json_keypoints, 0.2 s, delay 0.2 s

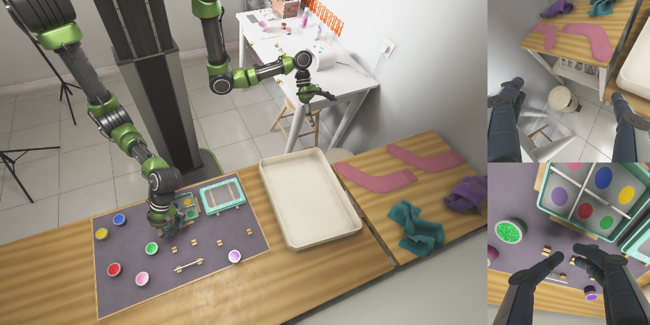R 542 -143 886, 12 12 -99, -45 89 5, 14, tips 0 -16 146, 12 15 146, -12 15 147. L 353 615 971, 58 51 -64, 33 -86 -39, 126, tips 0 75 145, 12 -74 147, -12 -74 147. Base. Camera 894 -72 1751, -48 27 -84, 45 89 3
{"right": {"points": [527.3, -157.5, 1004.4, 549.4, -158.4, 885.2, 534.5, -128.4, 887.0], "thumb": [0.0, -15.8, 145.6], "index": [11.5, 14.8, 146.4], "middle": [-11.5, 15.0, 146.5]}, "left": {"points": [283.4, 554.2, 1047.7, 376.8, 552.5, 942.9, 328.9, 678.2, 999.9], "thumb": [0.0, 75.2, 145.4], "index": [11.5, -74.1, 146.5], "middle": [-11.5, -74.1, 146.5]}, "base": [0.0, 0.0, 0.000]}

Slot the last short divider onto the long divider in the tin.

{"right": {"points": [579.8, -155.3, 1005.3, 600.5, -148.6, 886.1, 575.6, -125.7, 887.9], "thumb": [0.0, -16.0, 145.7], "index": [11.5, 14.4, 146.4], "middle": [-11.5, 15.1, 146.5]}, "left": {"points": [283.3, 554.1, 1047.7, 376.8, 552.5, 942.8, 328.8, 678.1, 999.9]}, "base": [0.0, 0.2, 0.000]}
